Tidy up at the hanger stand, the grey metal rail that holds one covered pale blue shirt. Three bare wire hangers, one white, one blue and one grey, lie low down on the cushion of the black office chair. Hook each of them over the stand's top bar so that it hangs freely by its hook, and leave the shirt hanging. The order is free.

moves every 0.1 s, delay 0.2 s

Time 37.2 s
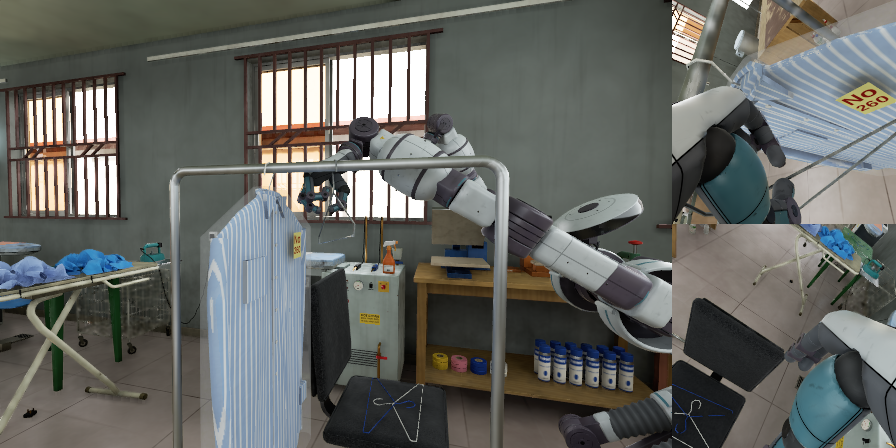C503 R586470612513599496405513527119t521486652i530630654m506630655e673495643 L491504462507589456598501518008t525463634i527423636m509446589e603512448

Lm500500501
Lm500500501
hold
hold
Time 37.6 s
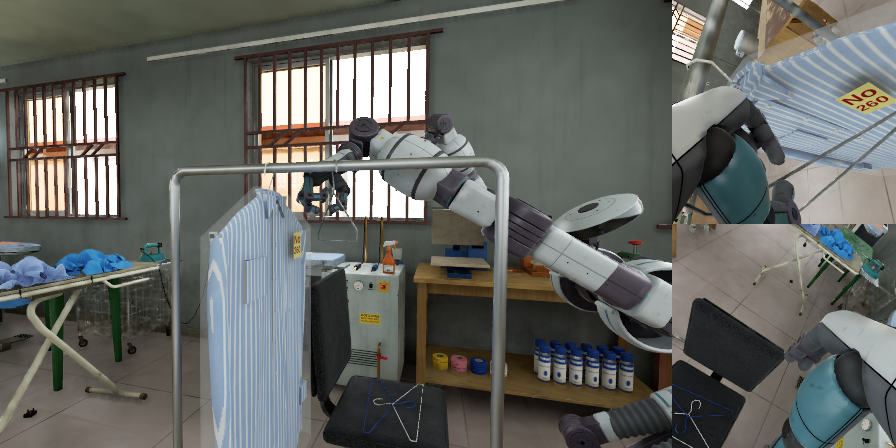C503 R586470612513599496405513527119t521486652i530630654m506630655e673495643 L491504462507589456598501518010t524463634i527421636m509446592e603512448

hold
L500497501500500501500
L500494503500499501500
L501490506501498502500
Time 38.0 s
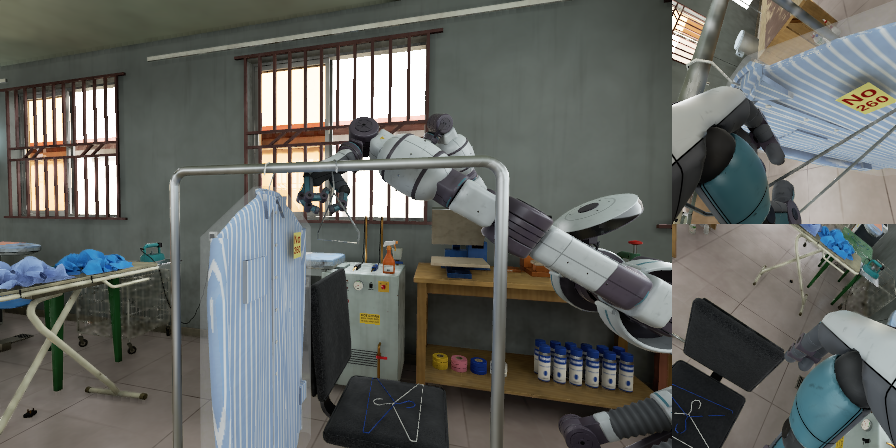C503 R586470612513599496405513527119t521486652i530630654m506630655e673495643 L491504462506589456598502518010t524463634i527421636m509446593e603512448

L502489510501497504500
L503491518502496506500e503494502
L503496527502495507500
L504503536502494509500
